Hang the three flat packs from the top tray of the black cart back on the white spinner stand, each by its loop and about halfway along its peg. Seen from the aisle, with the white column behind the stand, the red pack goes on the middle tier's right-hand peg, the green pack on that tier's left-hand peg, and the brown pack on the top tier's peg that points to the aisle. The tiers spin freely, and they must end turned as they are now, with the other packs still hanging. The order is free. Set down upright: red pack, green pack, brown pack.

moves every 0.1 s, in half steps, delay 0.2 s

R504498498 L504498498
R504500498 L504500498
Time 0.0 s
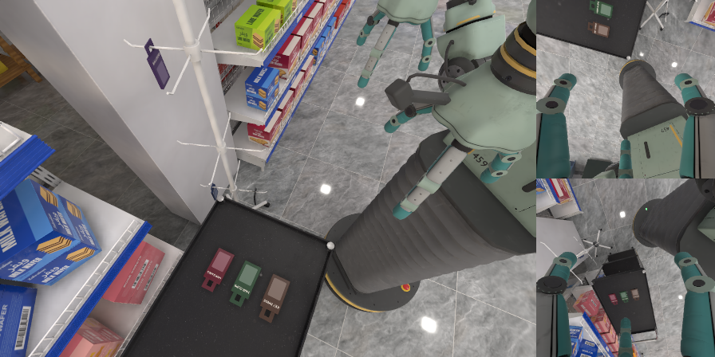C560 R560579364500600500536500407142t500418647i571541647m429541647e589526428 L556572294500600500464500593142t500582647i571459647m429459647e595533238

R504506498e496510498 L504508498e498512502
R504518498e496520498 L504518498e498522502
R504532500e498534498 L504532498e498536502
R504544500e498546498 L504544498e498548502
R504554500e496554498 L504556500e496558500
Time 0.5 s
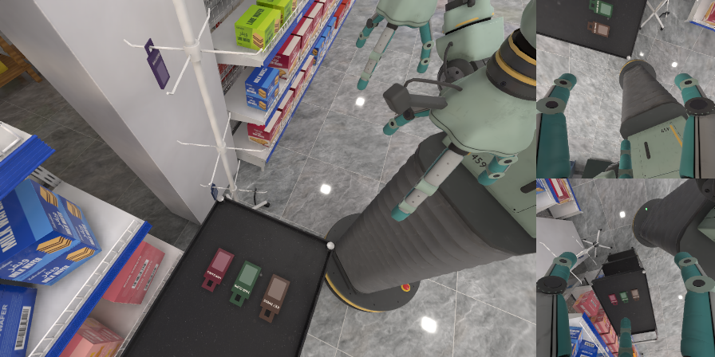C560 R560581364500600500536500407142t500418647i571541647m429541647e589527428 L556574294500600500464500593142t500582647i571459647m429459647e595534238

R504562498e494560498 L504564500e496564498
R502564498e494560498 L504564500e496564498
R502560498e494560498 L504560498e498562500
R504556498e496558498 L504556498e498560500
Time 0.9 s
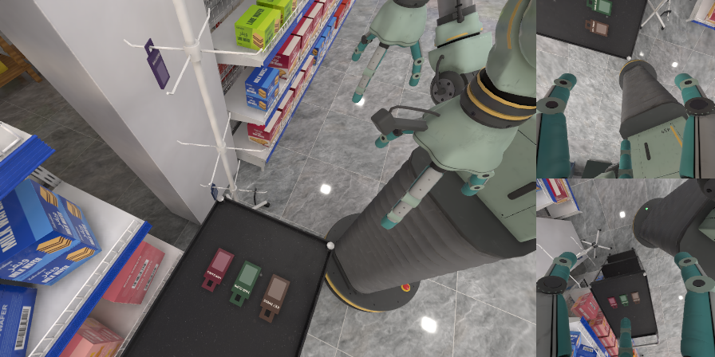C560 R560591364500600500536500407142t500418647i571541647m429541647e589537428 L556585294500600500464500593142t500582647i571459647m429459647e594545238

R504556498e496558498 L504556498e498560500
R504554498e498556498 L504554498e498558502
R504554498e496558498 L504556498e498560502
R504556500e496558498 L504556498e498560502
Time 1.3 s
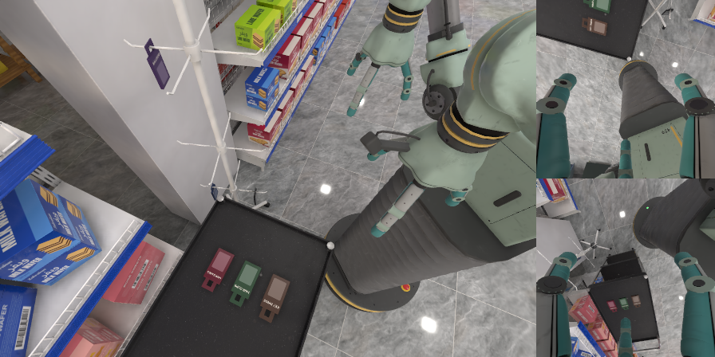C560 R560600364500600500536500407142t500418647i571541647m429541647e589544428 L556593294500600500464500593142t500582647i571459647m429459647e594552238

R504554498e496558498 L504556498e498560502
R504556498e496558498 L504556500e498560502
R504554498e498556496 L504554500e498558502
R504554500e498556498 L504554500e498558502
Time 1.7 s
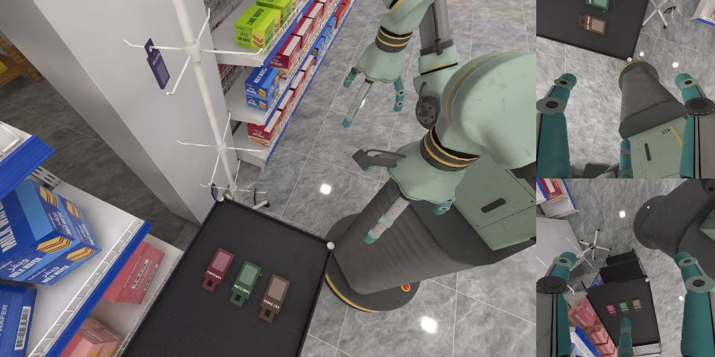C560 R560610364500600500536500407142t500418647i571541647m429541647e589555428 L556603294500600500464500593142t500582647i571459647m429459647e594563237

R504552500e498554498 L504552498e500556502
R502552500e498556498 L504552498e498556502
R502552498e496556496 L502552498e500556502
R502554498e496556496 L502554498e498558502
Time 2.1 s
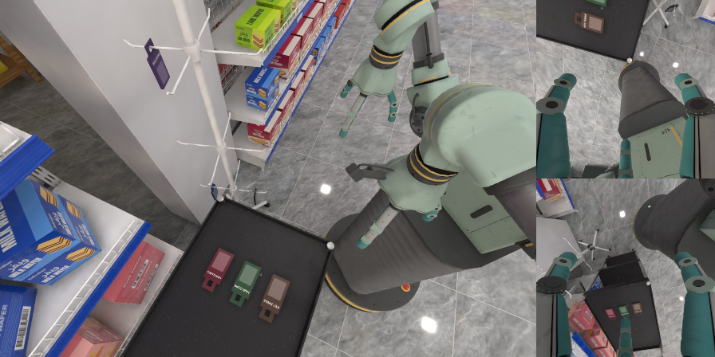C560 R560619364500600500536500407142t500418647i571541647m429541647e589564428 L557612294500600500464500593142t500582647i571459647m429459647e594572238

R504554498e496556498 L502556498e498558502
R504552498e498556498 L504554500e498558500
R504554498e496556498 L504554500e498558500
R504552500e498556498 L504552500e498558502
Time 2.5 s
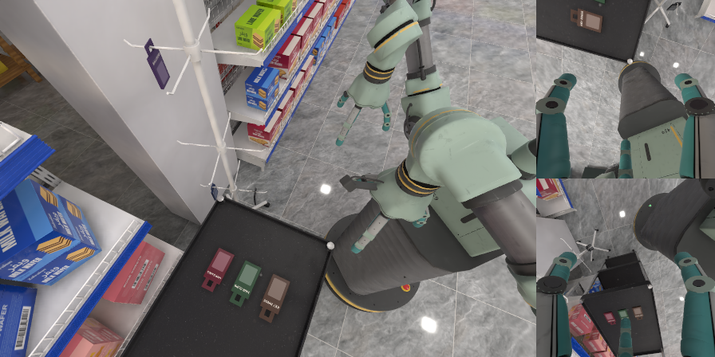C560 R560626364500600500536500407142t500418647i571541647m429541647e589571428 L556620294500600500464500593142t500582647i571459647m429459647e594578238

R504548500e498554496 L504550498e500556502
R502540500e502552496 L504542498e502550506
R502530498e500540496 L504530498e504538506
hold
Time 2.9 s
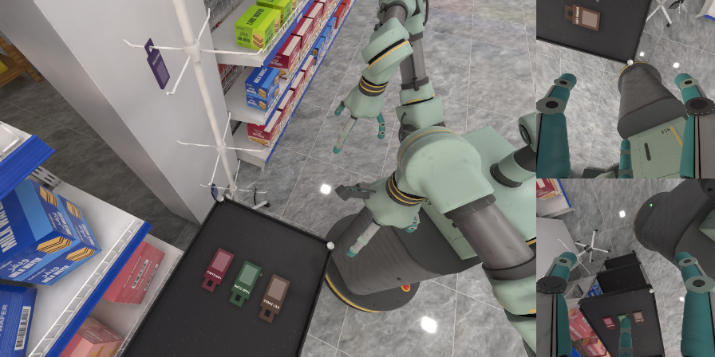C560 R560635364500600500536500407142t500418647i571541647m429541647e589580428 L556628294500600500464500593142t500582647i571459647m429459647e594587238

hold
hold
hold
L502502500 E501494
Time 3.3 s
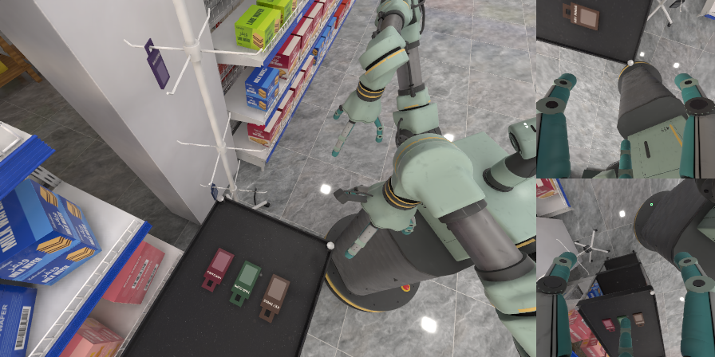C560 R560638364500600500536500407142t500418647i571541647m429541647e589585428 L557631294500600500464500593142t500582647i571459647m429459647e595592238

E506474
E512448
E516430
E516434
E510456
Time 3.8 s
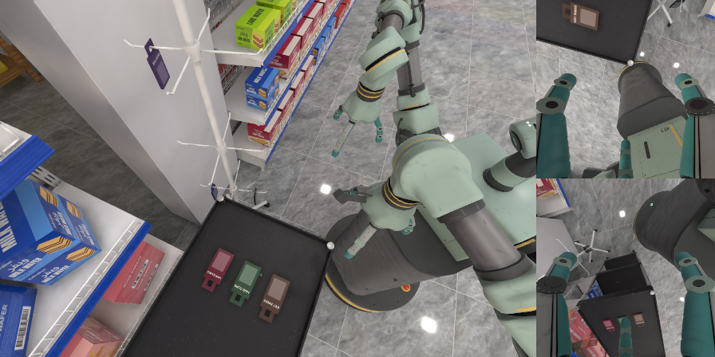C560 R560638364500600500536500407142t500418647i571541647m429541647e589585428 L556631294500600500464500593142t500582647i571459647m429459647e595592238

hold
hold
hold
hold
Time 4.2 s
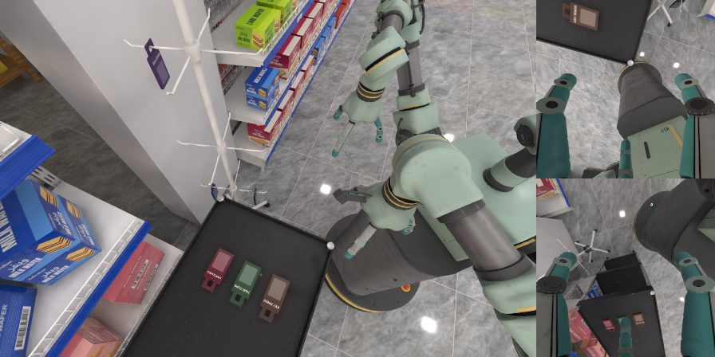C560 R560638364500600500536500407142t500418647i571541647m429541647e589585428 L556631294500600500464500593142t500582647i571459647m429459647e595592238

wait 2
R496504500492498500500t500506500i495497500m505497500 L486508497498506504500t500495500i496503500m504503500
R488510502484498499500t500512500i490494500m510494500 L468518495498514510500
R476520505472496499500t500511500i490494500m510494500 L440534494495524516500t500495500i496502500m504502500
R468526509462494497500t500509499i491495499m509495499 L418544493493532522500t500497500i496502500m504502500
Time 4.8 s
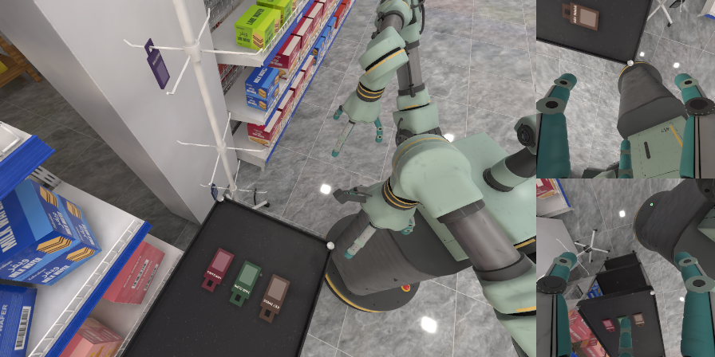C560 R560638364500600499536499407142t500420647i570540647m430540647e589585428 L556631294500600500464500593142t500581647i570460647m430460647e595592238

R460530510454494496500t500506500i491495500m509495500 L400554492491536526500t500497500i496502500m504502500
R458532510450494496500t500505500i490495500m510495500 L392558490491540528500t500497500
R456534508450494496500t500506500i490494500m510494500 L390560490491540528500t500498501i496502501m504502501
R456534508448492496500t500507500i490494500m510494500 L390560488491542528500t500489502i485509502m516509502
